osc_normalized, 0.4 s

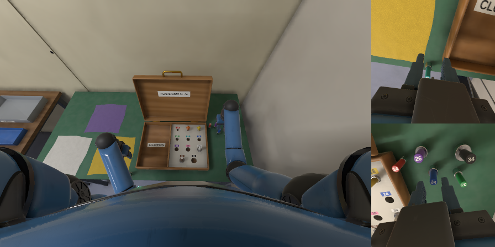R 514 -232 92, 0 0 -100, 0 -100 0, 31. L 314 336 118, 0 -1 -100, -1 -100 1, 35. Base. Head 0 60. Camera 96 0 874, 50 0 -87, 0 -100 0

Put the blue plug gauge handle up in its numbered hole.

[0.003, -0.001, -0.039, 0.000, 0.016, -0.014, 0.33, 0.000, 0.000, 0.000, 0.000, 0.000, 0.000, 0.27, 0.000, 0.000, 0.000, 0.000, 0.000]
